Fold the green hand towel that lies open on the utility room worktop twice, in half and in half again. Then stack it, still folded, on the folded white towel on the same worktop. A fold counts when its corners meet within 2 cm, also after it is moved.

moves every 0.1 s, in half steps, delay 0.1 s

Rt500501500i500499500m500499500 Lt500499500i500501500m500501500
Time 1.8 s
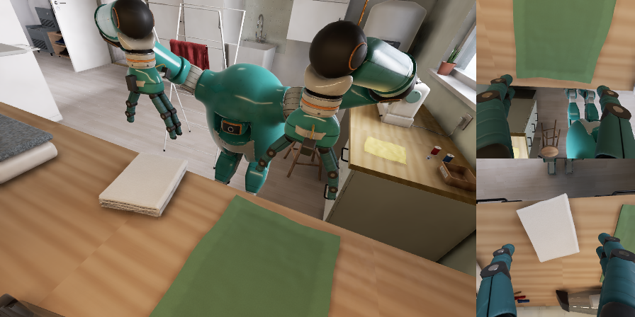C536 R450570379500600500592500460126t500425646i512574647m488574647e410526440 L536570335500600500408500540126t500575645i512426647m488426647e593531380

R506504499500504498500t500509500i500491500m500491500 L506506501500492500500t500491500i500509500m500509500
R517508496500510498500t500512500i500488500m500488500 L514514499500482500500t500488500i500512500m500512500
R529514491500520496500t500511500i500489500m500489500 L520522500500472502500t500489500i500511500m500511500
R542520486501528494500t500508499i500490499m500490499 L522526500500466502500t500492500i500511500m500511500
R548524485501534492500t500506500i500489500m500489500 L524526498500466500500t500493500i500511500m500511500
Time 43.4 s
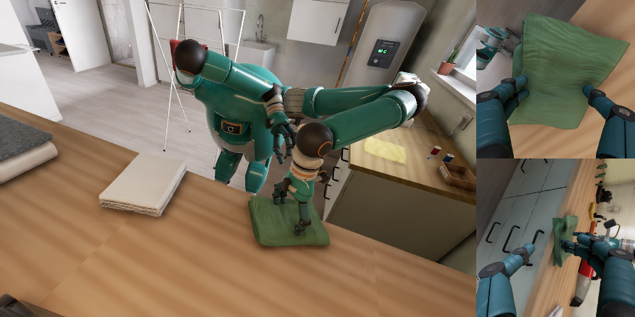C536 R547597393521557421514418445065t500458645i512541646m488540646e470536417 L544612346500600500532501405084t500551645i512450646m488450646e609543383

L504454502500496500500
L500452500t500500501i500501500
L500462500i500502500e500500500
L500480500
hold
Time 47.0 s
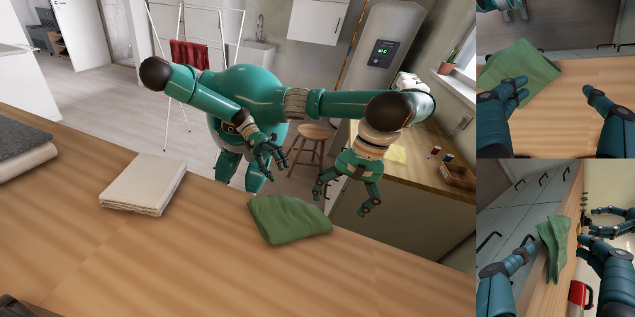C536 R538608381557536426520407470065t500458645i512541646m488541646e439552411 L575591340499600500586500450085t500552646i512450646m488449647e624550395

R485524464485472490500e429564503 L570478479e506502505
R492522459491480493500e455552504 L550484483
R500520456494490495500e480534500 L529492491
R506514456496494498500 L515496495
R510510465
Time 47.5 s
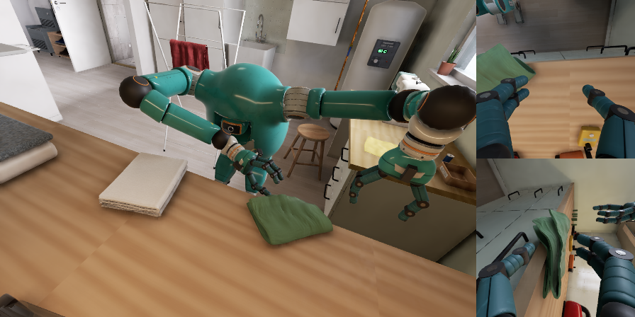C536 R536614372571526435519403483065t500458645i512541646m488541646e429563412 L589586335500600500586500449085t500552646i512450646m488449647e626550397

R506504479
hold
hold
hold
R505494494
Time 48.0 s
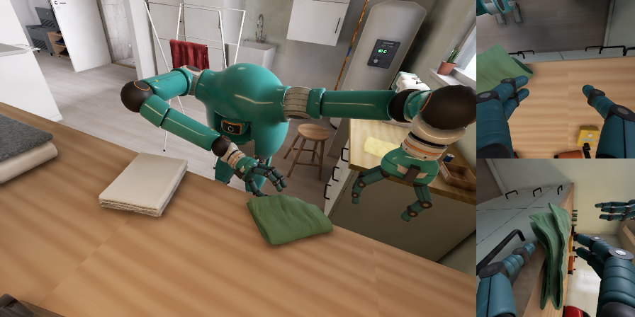C536 R537615367572525436519403484065t500458645i512541646m488541646e430565411 L589586335500600500586500450085t500552646i512450646m488449647e626550397

R511488489
R521488486
R529492487500502500500
R531496487500504500500e535492491
R531496487500506500500e537492492
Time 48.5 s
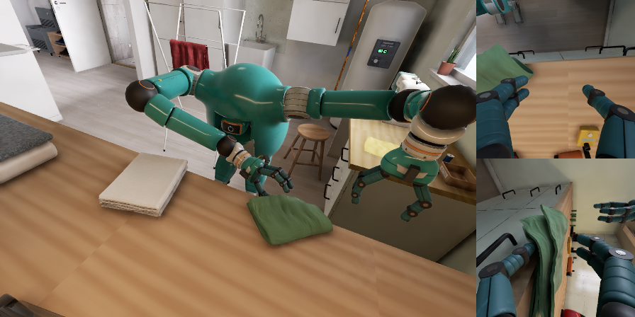C536 R543613364572525435519403483065t500458645i512541646m488541646e434564410 L589586335500600500586500450085t500552646i512450646m488449647e626550397

R529498487500510500500e541492492
R527498491500516500500
R523496492500524500500
R521496494502530500500
R521496492502534500500e573494497
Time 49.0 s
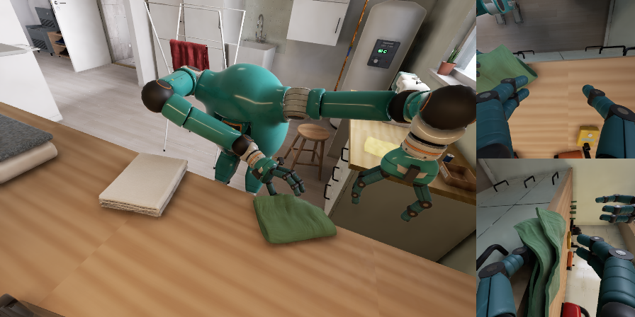C536 R550612361561525425516403480065t500458645i512541646m488541646e447563408 L589586335500600500586500450085t500551646i512450646m488449647e626551397

R521498492502534500500e572492501
R521498494502532502500 Le500496500
R519496494500530502500
R512502499500518500500
R504496498500506500500
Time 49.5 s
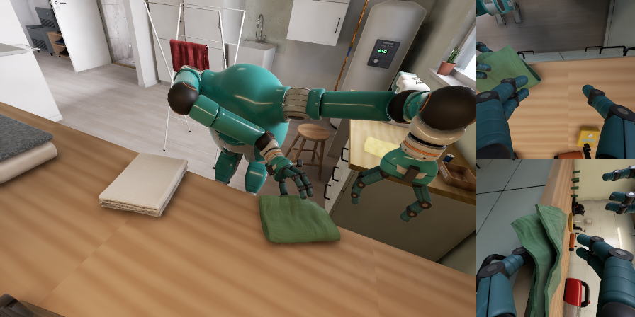C536 R554611359536527411510404475065t500458645i512541646m488541646e467563408 L589586335500600500586500450085t500552646i512450646m488449647e626551397

R498500500
hold
hold
hold
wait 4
R499504506500504500500t500493500i500508500m500508500 L486506501500510500500t500492500i500509501m500506500
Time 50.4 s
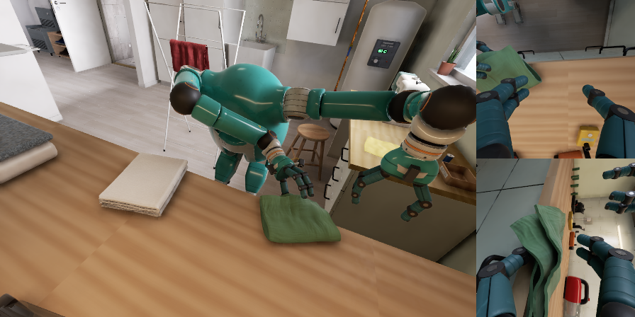C536 R554611359536527411510404475065t500458645i512541646m488541646e467563408 L589586335500600500586500450085t500552646i512450646m488449647e626551397

R497510512500506500500t500488500i500512500m500512500 L472512503500520500500t500488500i500513501m500511500
R499516512500508500500i500511500m500511500 L459516504500526500500i500513501m500511500
R501520506500508500500 L449518503500532500500t500493500i500511500m500511500
R502524500500508500500e522518502 L447518505500534500500i500505500m500505500
R502526496500508500500e526514505 L447520505500534500500t500496500i500504500m500505500
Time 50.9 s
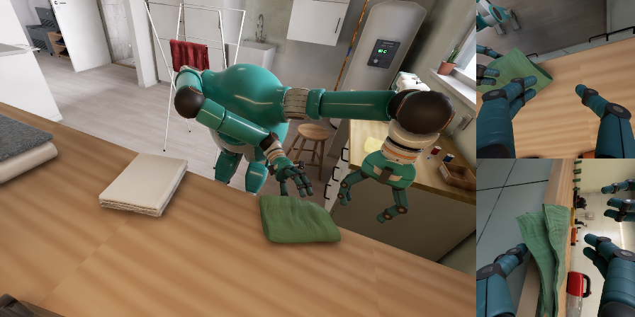C536 R554616360529527408508404474089t500447645i512552646m488552646e471566408 L578590336500600500571500429058t500539646i512465647m488463647e623549394

R502526496500508500500 L447520505500534500500t500495500m500504500e484492482
R502522498500508500500 L447520505500534500500t500497499i500503499m500503499
R502514498 L449522505502534500500t500489498i500509498m500509498
R502502500 L447518505500536502500t500499500i500500499m500501500
L447518505500534502500i500498500
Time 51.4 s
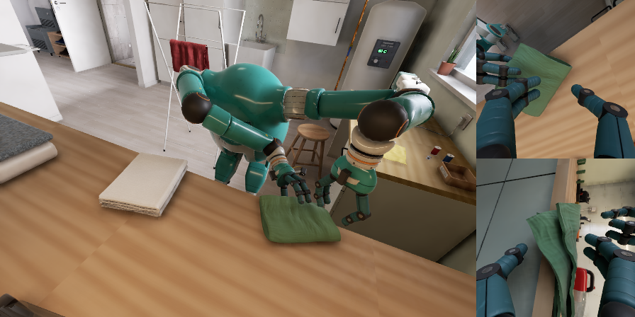C536 R555620360524527407507404474089t500446645i512553646m488553646e475570409 L565596338501600500547500412044t500531645i512471646m488469646e619548390

L447518505500534500500
L447520505500534500500
L451522505500532500500
L465528509500522502500
L481536510
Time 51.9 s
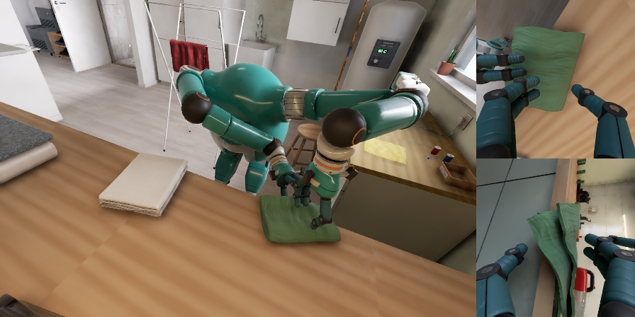C536 R554620360524527407507404474089t500446645i512553646m488553646e475570409 L550602340500600500516500401049t500534646i512468646m488467647e612546383

L491538509500502500500
L493538507e498498500
L492532501e494496497
L490524495e491504491
L490516483e489504489
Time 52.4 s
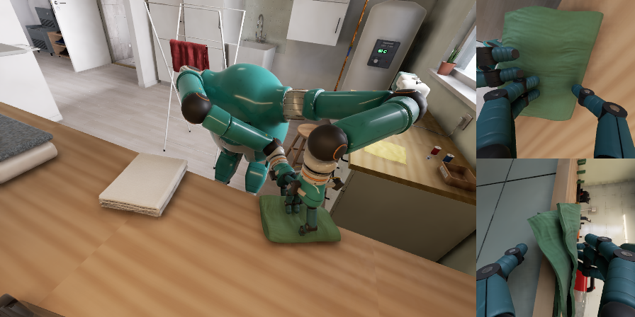C536 R554620360524527407507404474089t500446645i512553646m488553646e474570409 L548611341500600500515500401050t500534646i512468646m488467647e611547382

L488506477e483496488
L492502483i500500501e489496493
Le498502498
hold
hold
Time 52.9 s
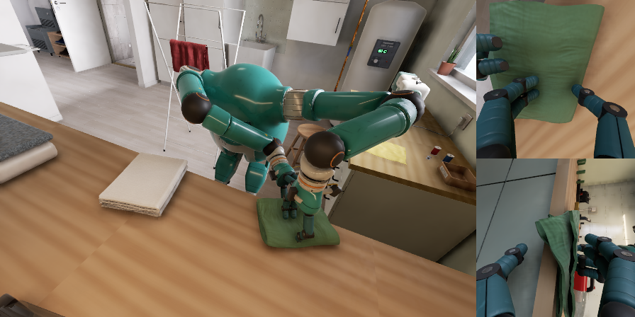C536 R554620360524527407507404474089t500446645i512553646m488553646e474570409 L546612338500600501515501401051t500534646i512466647m488466647e608547380

Li500501500
hold
Rt500502500i500498500m500499500 Lm500501500
R507502493498502500500t500507500i500490500m500490500 Lm500501499
R518502486496506498500t500508500i500489500m500488500 Lm500502499
R526500482494506497500t500504500i500497500m500497500 Li500501500
R528494483494506499500t500515499i500490500m500491500e535506512
R519484488498504500500t500499500i500497500m500497500e523492508
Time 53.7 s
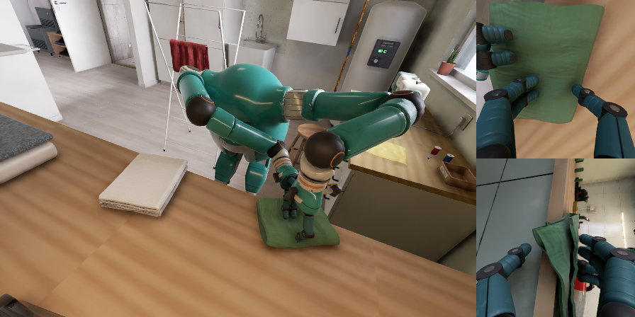C536 R558620357521524405505403477074t500453645i512544646m488544646e481573411 L546612338500600501515501401050t500534646i512467647m488467646e608547380

R509472495502502500500t500499500
R500468498506500501500t500505500i500496500m500496500
R500466500506500501500t500502500i500501500m500501500 Lm500501501
R500476500m500501500 Li500502500
hold
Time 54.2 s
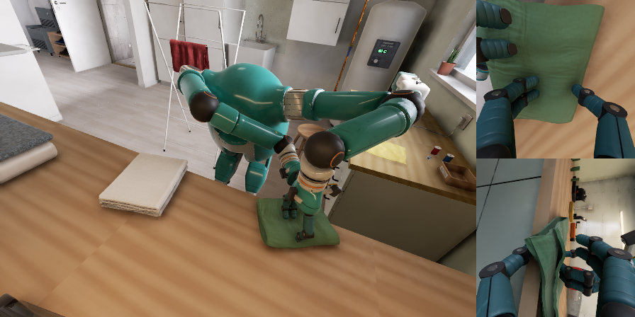C536 R560613356520526405505403474062t500460645i512539646m488539646e480569411 L546612338500600501515500401050t500534646i512467647m488467646e608547380

Li500502499
hold
hold
Li500501500m500501500
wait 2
R500502500502500500500t500505500i500495500m500495500 L505502509
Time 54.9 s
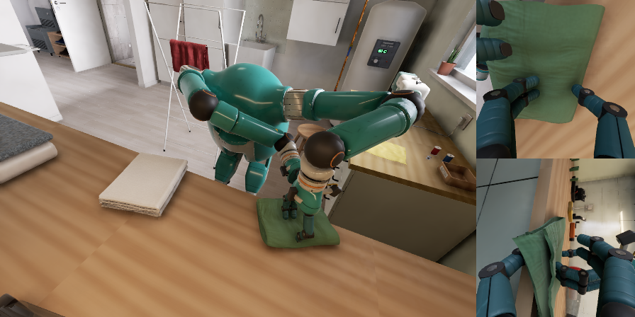C536 R560612356520526406505404474065t500458645i512541646m488541646e480568411 L546612338500600501515500401050t500534646i512467646m488467647e608547380

R500502500504500502500 L510502519
R500502502504500502500t500505500i500495500m500495500 L512502523
R500502502t500505500i500495500m500495500 L512498523i500499501m500499500
R500504502504500500500t500505500i500495500m500495500 L507484515i500498501m500498500
R500504502t500505500i500495500m500495500 L502468502
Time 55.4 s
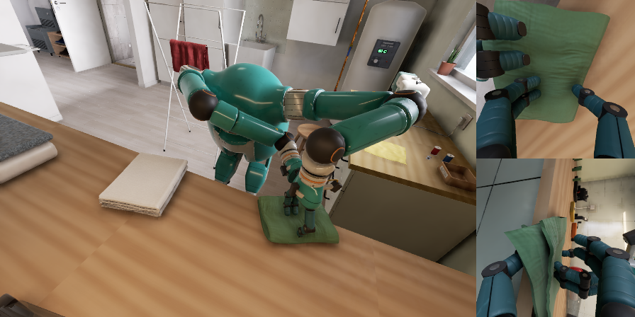C536 R560613356519529406506404472053t500464646i512535646m488534647e480568410 L548612342500600500515500401048t500534646i512469646m488469646e611547383

R498504502504500500500t500505500i500495500m500495500 L500454496m500498500
R498504502t500505500i500495500m500495500 L503444492
R500504502502500500500t500505500i500495500m500495500 L516440485500504500500
R500504502504500500500t500505500i500495500m500495500 L528440477500510500500
Rt500505500i500495500m500495500 L541440468500514500500
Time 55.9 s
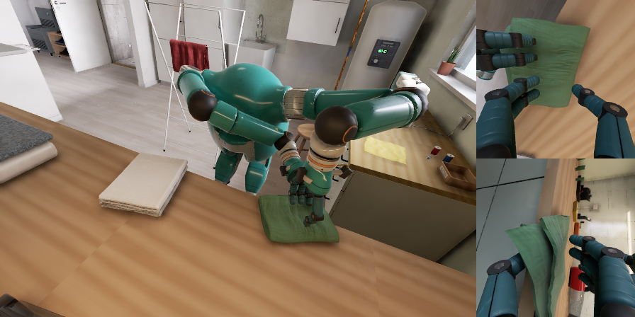C536 R560614357519532407506405469040t500471646i512528647m488528647e479568410 L550599341500600500514500401050t500534646i512467647m488467646e611545383

R500502502504500500500t500505500i500495500m500495500e500494500 L550442465500514500500
R500504502t500505500i500495500m500495500e502494500 L559450468500516500500e507492511
R500504502502500500500t500505500i500495500m500495500 L569462473500516500500
R500504502504500500500t500505500i500495500m500495500 L576474479498516500500
R500504502t500505500i500495500m500495500 L582486486498516498500
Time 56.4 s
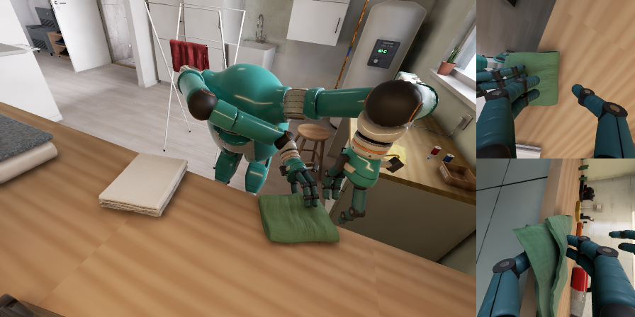C536 R560615357519535408507406466024t500479646i512520646m488520647e479568410 L566584331499600500498500400050t500534646i512467647m488467646e615545387

Rt500505500i500495500m500495500 L579490490500514498500
Rt500505500i500495500m500495500 L573490491500512498500
R500500500t500506500i500495500m500495500 L555492493500510500500
Rt500506500i500495500m500494500 L535496495500506500500
Rt500506499i500494499m500493499 L516498498
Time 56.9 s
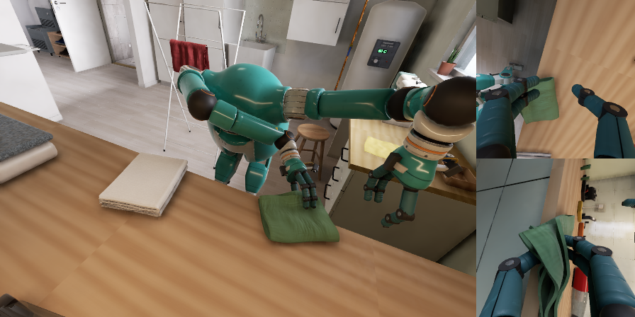C536 R560615357519536409507407465014t500485646i512515647m488516647e479567410 L584581329499600500487500401050t500534646i512467647m488467646e619547391

Rt500502499i500493499m500492499 L506500499
Ri500493499m500491499
Ri500492499m500496498
Ri500492499
Ri500492499
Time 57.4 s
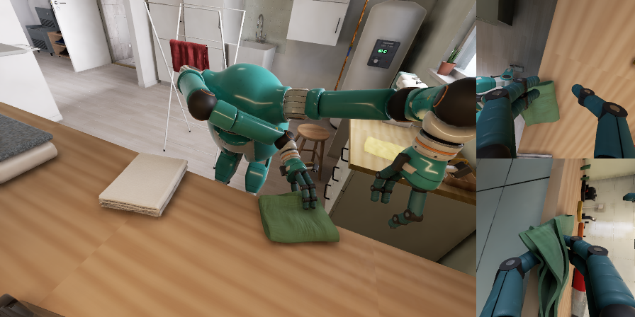C536 R560615357519536409507407465012t500483647i512512648m488513648e479568410 L587581328500600500486500401050t500534646i512467647m488467646e620547391

Ri500496498
Rt500516493i500487494m500487495
Rt500528485i500478488m500477490
Rt500536478i500470483m500471485
Rt500534479
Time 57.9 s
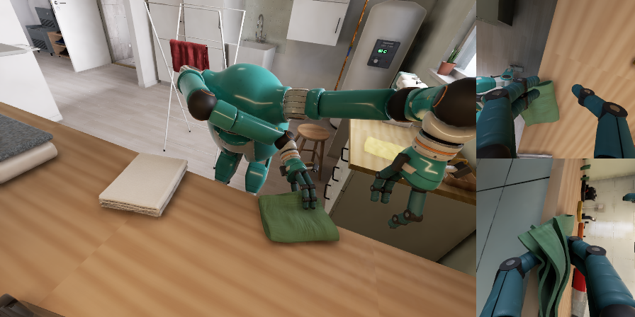C536 R560615357519536409507407465008t500486646i512510648m488512647e479568410 L586581328500600500486500401050t500534646i512467647m488467646e620547391

R500502502502500502500i500471484
Rt500532480
hold
hold
R498488498505498494500
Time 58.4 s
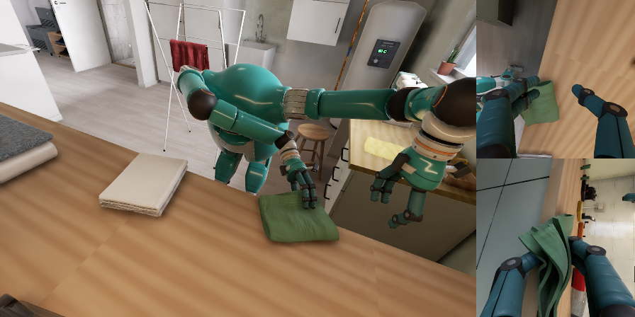C536 R560615357519536409507407465006t500487645i512510647m488511647e479567410 L586581328500600500486500401050t500534646i512467647m488467646e620547391

R493470493511498489500
R485450486516498481500e453474491
R484434482520496476500e443472490
R482426478523496472500e440472492
R482426480523496472500e442480494 L500500500
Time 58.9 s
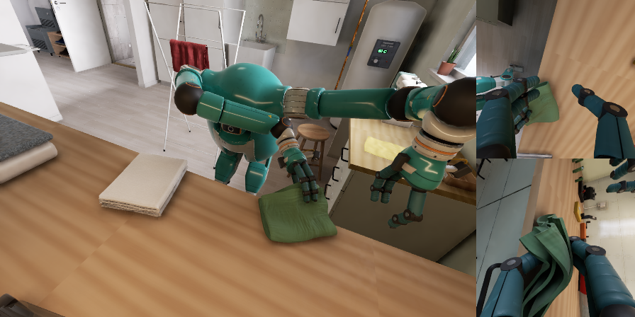C536 R556601354529545416491413451005t500488645i512509647m488511647e466562408 L586582328500600500486500401050t500534646i512467647m488467646e620547391

R482418478521496472500e446478497
R482424478523496472500e450484497
R480426478523496472500e454484501 Le500500500
R480428480523496470500e455486504
R474436483521496472500
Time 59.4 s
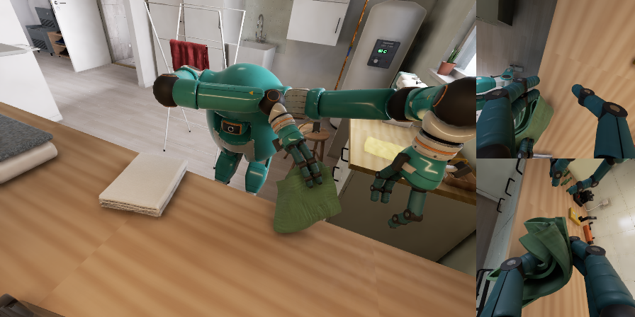C536 R552582349543551426474429435005t500488645i512509647m488511647e455557408 L586581328500600500486500401050t500534646i512467647m488467646e620547391

R463444488519494474500
R442458494514484483500
R421472502505474494500
R409486509500470500500
R404494513500468500500
